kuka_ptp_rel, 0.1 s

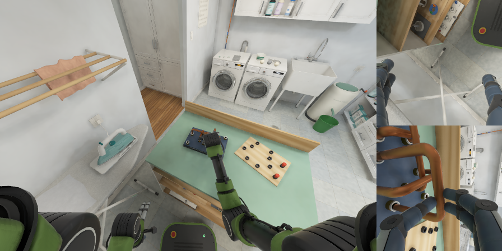R joints -17 10 106 -14 -97 35, 642 -161 1033, 83 -33 -46, 42 -18 89, 8, tips 0 -12 145, 12 13 146, -12 13 146. L joints 1 -53 141 0 -102 2, 181 225 912, 44 3 -90, -90 -5 -44, 126, tips 0 75 145, 12 -74 147, -12 -74 147. Torso joints 706. Base. Camera 111 3 1711, 68 2 -73, 4 -100 0

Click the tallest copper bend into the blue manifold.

R: PTP_REL {A1 -0.02, A2 -0.26, A3 -0.41, A4 0.01, A5 0.65, A6 0.17}
R: GRIP(0.0)
